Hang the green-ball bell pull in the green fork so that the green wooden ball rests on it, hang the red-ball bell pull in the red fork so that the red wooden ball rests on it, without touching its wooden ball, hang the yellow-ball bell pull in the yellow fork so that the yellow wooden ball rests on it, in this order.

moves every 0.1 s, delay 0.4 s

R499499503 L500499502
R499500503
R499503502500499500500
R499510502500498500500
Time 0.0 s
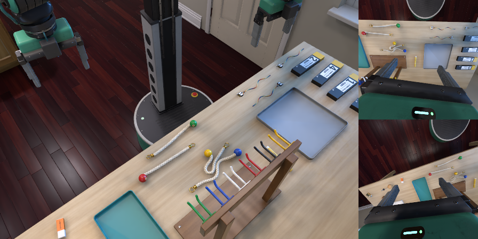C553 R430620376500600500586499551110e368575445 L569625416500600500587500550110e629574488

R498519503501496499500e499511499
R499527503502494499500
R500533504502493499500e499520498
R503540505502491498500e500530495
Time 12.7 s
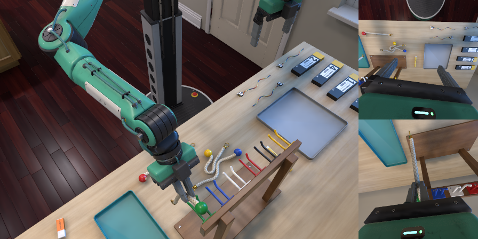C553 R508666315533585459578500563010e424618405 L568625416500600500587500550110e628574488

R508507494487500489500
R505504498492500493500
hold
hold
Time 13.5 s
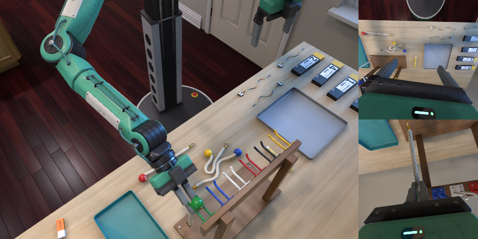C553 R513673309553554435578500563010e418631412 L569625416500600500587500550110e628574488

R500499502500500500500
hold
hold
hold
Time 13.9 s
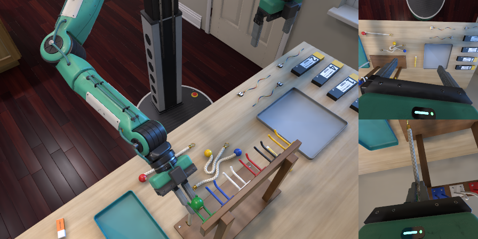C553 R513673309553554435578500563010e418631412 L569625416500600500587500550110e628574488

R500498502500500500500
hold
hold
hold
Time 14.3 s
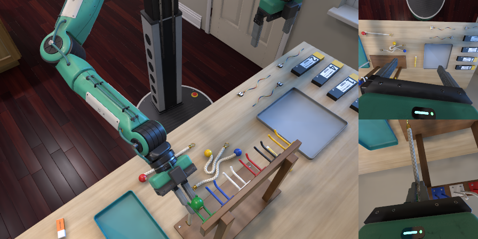C553 R513673309554553434578499563010e418631412 L569625416500600500587500550110e628574488

R501499502500500500522
hold
hold
hold
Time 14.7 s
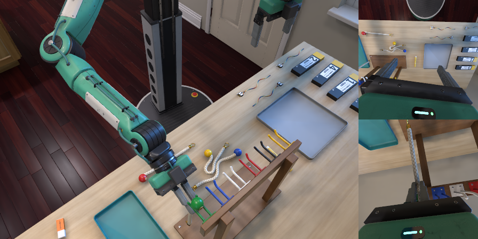C553 R512673309554553434578499563010e418631412 L569625416500600500587500550110e628574488

hold
R496499507500500501500
R488500515501500502500
R481501524
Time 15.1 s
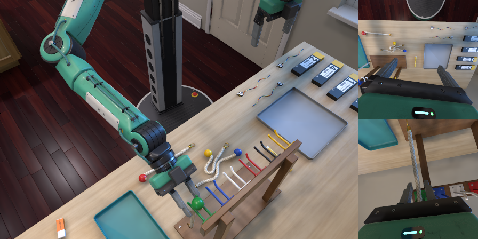C553 R513673309554553435578499563032e418631412 L569625416500600500587500550110e628574488

R477500530
R479499528
R484498521
R491499513
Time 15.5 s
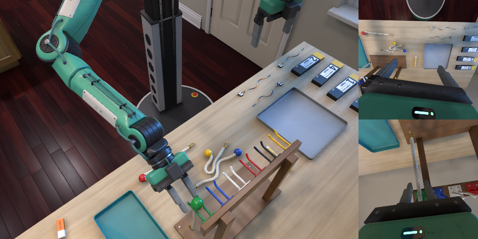C553 R509673313553554435578500563032e415631414 L569625416500600500587500550110e628574488

hold
hold
hold
hold
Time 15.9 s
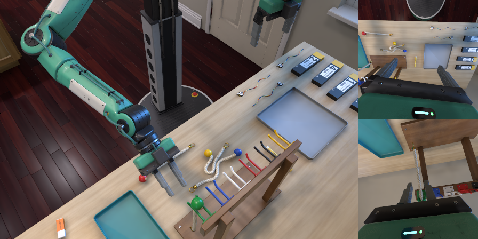C553 R502674322553554435578500563032e403630420 L568625416500600500587500550110e628574488

hold
R498505510503493503500
R495511518506487506500
R493511520506485507500
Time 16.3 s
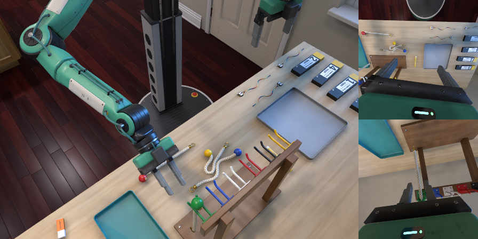C553 R501674323553555435578500563032e401630420 L569625416500600500587500550110e628574488

R494512520507485508500
R494513520506485509500
R494513521506485509500
R494513521506484509500
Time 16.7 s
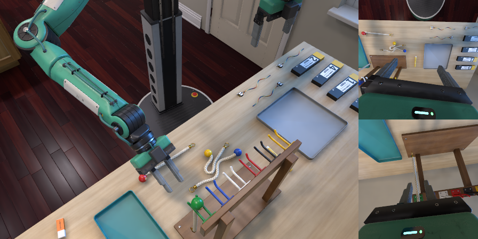C553 R500677328557561445569500572032e399626420 L569625416500600500587500550110e628574488

R494513520505484509500
R493513520504485509500
R493513520503485510500
R493513519503484510500
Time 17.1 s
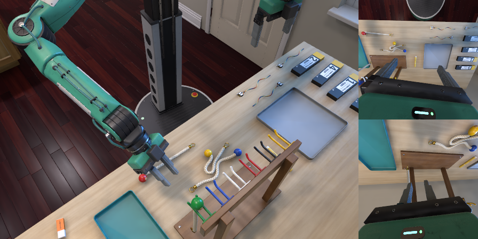C553 R497683336559573465551500586032e398621419 L569625416500600500587500550110e628574488

R493514519503484510500
R492514519502485511500
R492513518501485511500
R492513517501485510500
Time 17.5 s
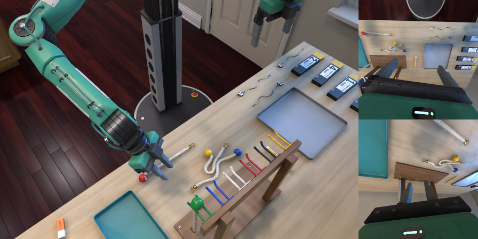C553 R494690344554582483529500596032e399622418 L569625416500600500587500550110e628574488

R492514517500485510500e510500494
R492514517499485511500
R492514516499484511500
R492515516499484510500
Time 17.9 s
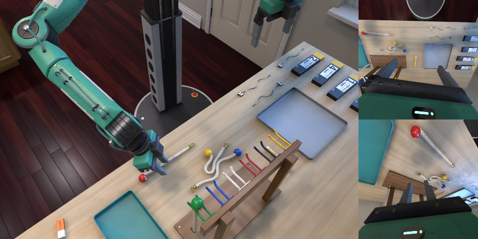C553 R491696352543590497506500600032e401622417 L569625416500600500587500550110e628574488

R492515515498485510500
R492515515497485510500
R493515514496485510500
R493515513496484510500
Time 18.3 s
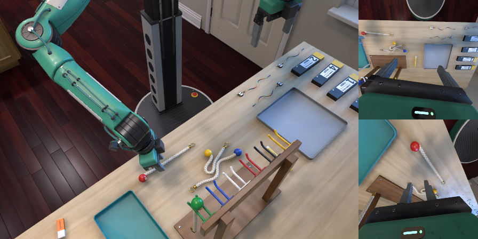C553 R488702358530595504485500599032e404622415 L569625416500600500587500550110e628574488

R493515512495485509500
R494515510495486508500
R495513509496487507500
R497507506497492504500
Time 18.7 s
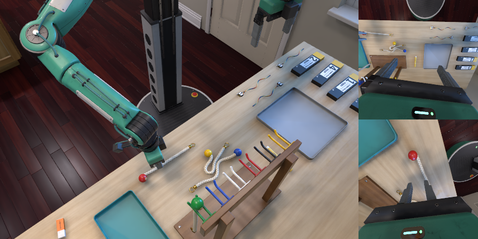C553 R484711364513599505460500592032e406623414 L569625416500600500587500550110e628574488

hold
hold
hold
hold
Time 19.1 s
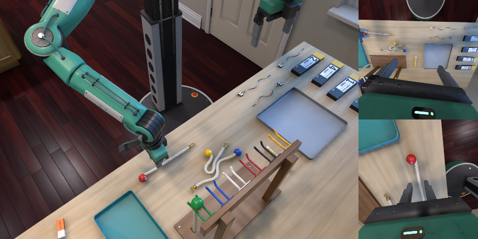C553 R482716367501600501444500583032e408625414 L569625416500600500587500550110e628574488

hold
R501499500
hold
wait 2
R501509501500502500500
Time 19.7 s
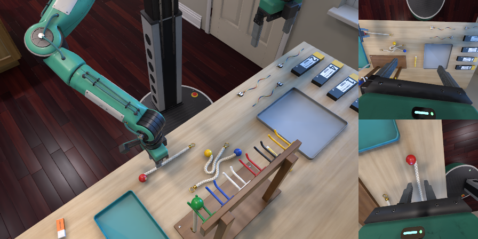C553 R482717368500600500442500582032e408625414 L569625416500600500587500550110e628574488

R501519501500505501500
R501521501500504501500
R501518501500502500500e511508499
R500515501e509506499
R500513502
